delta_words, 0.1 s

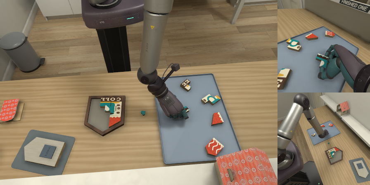R 150 735 396, 37 91 20, 47 0 -88, 26, tips 16 19 107, 16 76 108, 6 43 74, -10 40 66, -22 39 59. Base. Camera 750, -3 83 55, 100 4 0

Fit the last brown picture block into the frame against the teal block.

R up 7 tipaway 0 close 15t501504499i501495499m500500497r500500497l501501498 B500500500
